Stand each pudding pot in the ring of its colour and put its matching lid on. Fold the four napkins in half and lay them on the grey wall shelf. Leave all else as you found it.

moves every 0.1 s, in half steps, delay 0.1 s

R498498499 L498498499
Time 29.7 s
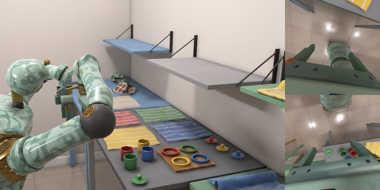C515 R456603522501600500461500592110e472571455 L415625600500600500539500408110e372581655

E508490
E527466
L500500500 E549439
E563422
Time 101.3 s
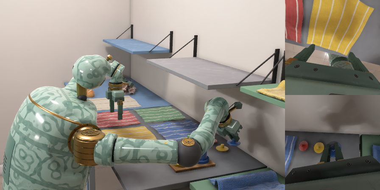C515 R601632573552575540562500421015e537610490 L469625623500600500539500408110e425581678

R435494481
R433498480
R433498480
R433498480
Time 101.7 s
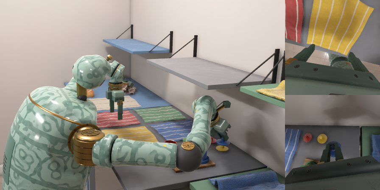C515 R588631569552575541562500421015e536609481 L469625623500600500539500408110e425581678

R433498480
R433500480
R440502484
R450502486498500500500
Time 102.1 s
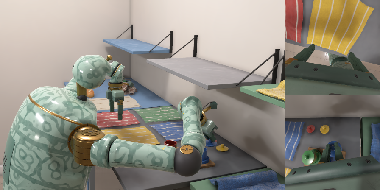C515 R573631565552575541562501421015e535609474 L469625623500600500539500408110e425581678

R463504489
R475506492
R488506497
R496504499
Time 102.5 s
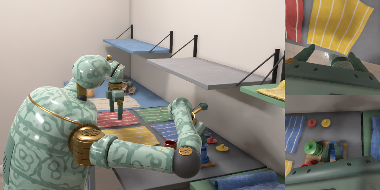C515 R565632563552575540562500421015e534609471 L469625623500600500539500408110e425581678

hold
hold
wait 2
R500500500
R500504500
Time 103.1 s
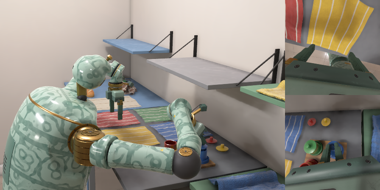C515 R565632563552575540562500421015e534609471 L469625623500600500539500408110e425581678

R500506500
R498506500
R498506500
R498506500
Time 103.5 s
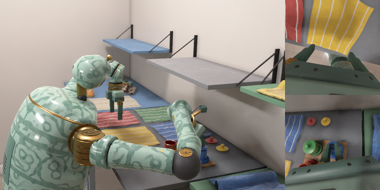C515 R565634563552575540562500421015e534610471 L469625623500600500539500408110e425581678

R499506498
R499506498
R500506500
R500506500
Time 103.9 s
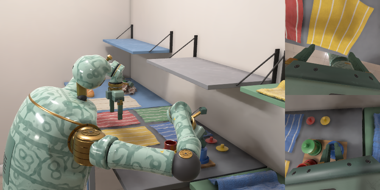C515 R565635563552575541562500421015e534611470 L469625623500600500539500408110e425581678

R500510500
R500500500500500500500
hold
hold
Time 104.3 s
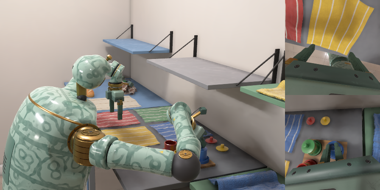C515 R565635563552575541562500421015e533611470 L469625623500600500539500408110e425581678

hold
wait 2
R498500500500500502526
hold
hold
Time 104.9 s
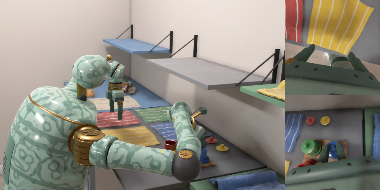C515 R565636563552575541562500421038e534611470 L469625623500600500539500408110e425581678

hold
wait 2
R500494500500498500500
R500490500
R500484500
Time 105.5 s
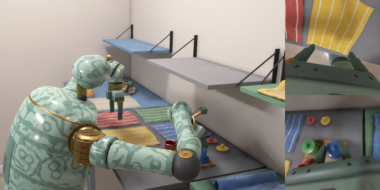C515 R565635563551576541562500422041e534611470 L469625623500600500539500408110e425581678

R501478502500500498500
R510476511
R520480521
R532490532
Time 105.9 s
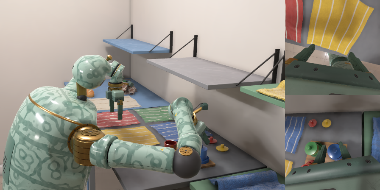C515 R567631565552575541562500422041e534609472 L469625623500600500539500408110e425581678

R539498542
R544504547500500500500
R548508550
R548512550
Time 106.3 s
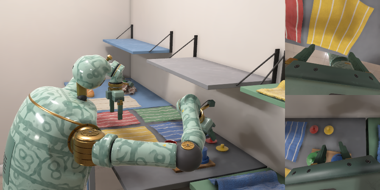C515 R576631574551576541562500422041e536609481 L469625623500600500539500408110e425581678

R546514548
R541516544
R536518539502500500500
R533520534
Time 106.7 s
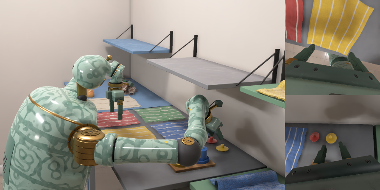C515 R585634584551576540562500422041e537610493 L469625623500600500539500408110e425581678

R530518530
R527518527
R525518526
R521518523
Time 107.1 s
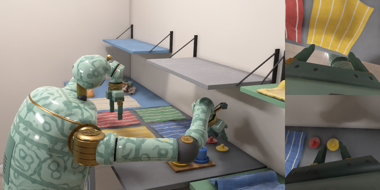C515 R592639590551576541562500422041e537612501 L469625623500600500539500408110e425581678

R518516521
R513510513
R508504508
hold
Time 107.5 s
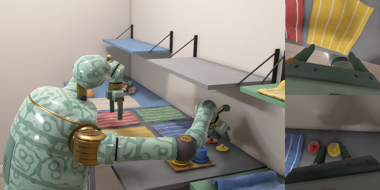C515 R596642594551576541562500422041e536614507 L469625623500600500539500408110e425581678

R500500500
hold
hold
R498500500
R499504498500502500500
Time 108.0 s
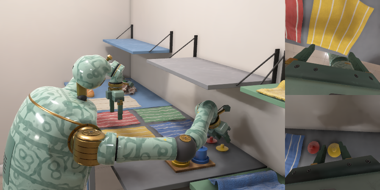C515 R596642594551575541562500422041e536614508 L469625623500600500539500408110e425581678

R497510497
R497514497
R498516500
R498518500
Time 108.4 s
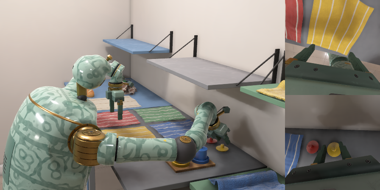C515 R596644594552576540562500421041e536615507 L469625623500600500539500408110e425581678

R498516500
R498512500
R498508500
R498506500
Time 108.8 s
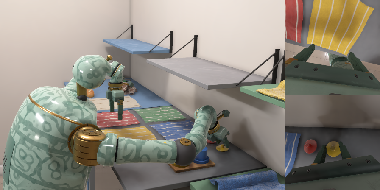C515 R596648594552575540562500421041e536617507 L469625623500600500539500408110e425581678

hold
hold
hold
R500498500500500500496
hold
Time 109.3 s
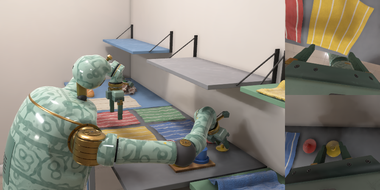C515 R596649594552575540562500421041e536618507 L469625623500600500539500408110e425581678

R498498500500500500496
R498498500500500500496
R498498500500500500496
R498498500500500500496
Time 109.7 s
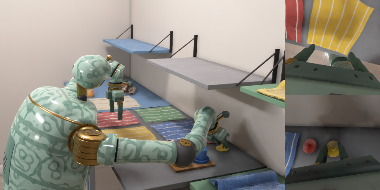C515 R596649594552576540562500421033e536618507 L469625623500600500539500408110e425581678

R498498500500500500496
R500498498500500498496
R500498498500500498496
R498498500500500500496
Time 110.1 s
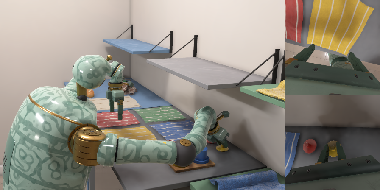C515 R596649594552575540562500421025e536618507 L469625623500600500539500408110e425581678

R498498500500500500496
R498498500500500500496
R500498500500500500496
R500498500500500500496
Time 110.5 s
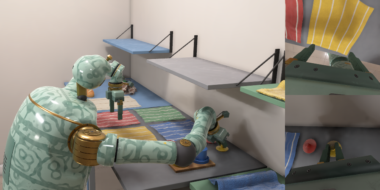C515 R595649594552575540562500421017e536618507 L469625623500600500539500408110e425581678

R498498500500500500496
hold
R498498500500500500496
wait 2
R500494500502500500500
R500490498
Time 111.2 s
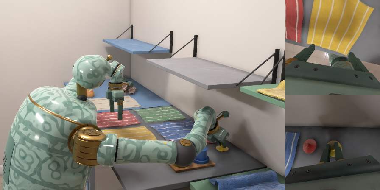C515 R595649594552575540562500421015e536618507 L469625623500600500539500408110e425581678

R497480497
R493472496
R483462492
R475456486
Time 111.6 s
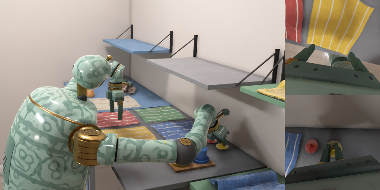C515 R595646594552575541562501421015e536616506 L469625623500600500539500408110e425581678

R466452478
R459452474
R451456470
R448462467498498500500
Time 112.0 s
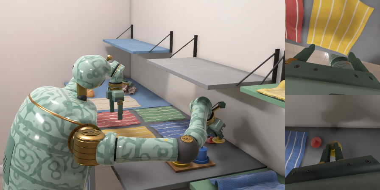C515 R588636590552575541562501421015e537611500 L469625623500600500539500408110e425581678

R446470467
R443474464
R441480464
R438486465
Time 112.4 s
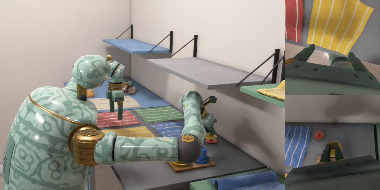C515 R577629583552575541562500422015e537607491 L469625623500600500539500408110e425581678

R436490465
R436496465
R439500463
R442500460
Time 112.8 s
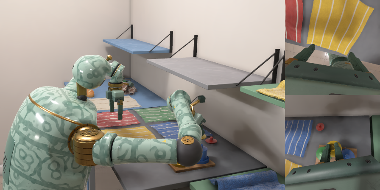C515 R564627575552575541562500422015e537605483 L469625623500600500539500408110e425581678

R444500456
R447502453
R453506448
R459508445
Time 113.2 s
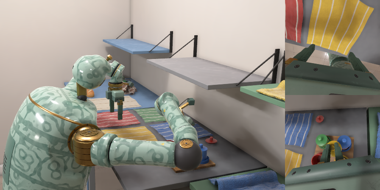C515 R552628566551575542562501422015e535605474 L469625623500600500539500408110e425581678

R468510453498500500500
R474512463
R483514477
R491512488
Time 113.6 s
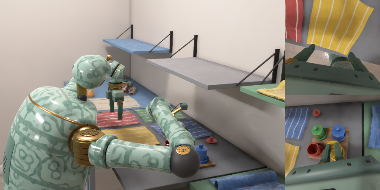C515 R545630557552575541562500422015e532606465 L469625623500600500539500408110e425581678

R497510495
R499506498
hold
hold
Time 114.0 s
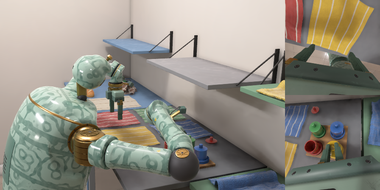C515 R544632555551575541562500422015e531607464 L469625623500600500539500408110e425581678

hold
R500500502
R500500502500502500500
R500502502
R498504501
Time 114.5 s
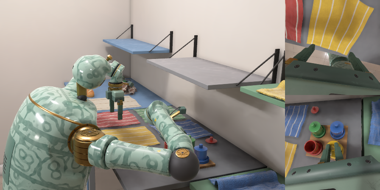C515 R544633555552575541562500421015e531607464 L469625623500600500539500408110e425581678

R498506501
R498506500
R500506500
R500506500
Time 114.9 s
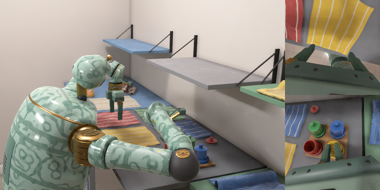C515 R544634556552575541562500421015e531608464 L469625623500600500539500408110e425581678

R498506500
R498506500
R498506500
R499510498
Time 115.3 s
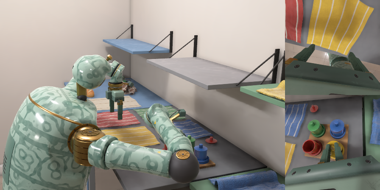C515 R544635556552575541562500421015e531609464 L469625623500600500539500408110e425581678

R500500500500500500505
hold
R500500500500500502500
hold
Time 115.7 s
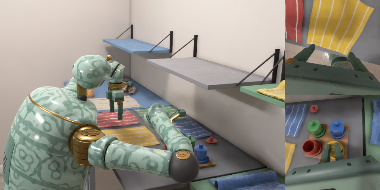C515 R544635556552575541562500421014e531609464 L469625623500600500539500408110e425581678

hold
hold
R498500500500500502526
hold
hold
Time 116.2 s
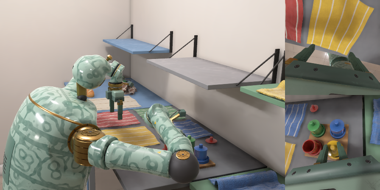C515 R544636556551575541562500421040e531609464 L469625623500600500539500408110e425581678

hold
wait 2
R500494498
R500490498499500498500
R500482502
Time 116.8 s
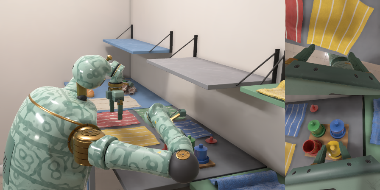C515 R544635556551576541562500421040e531609464 L469625623500600500539500408110e425581678

R503476507
R510476517
R520482527
R531488542
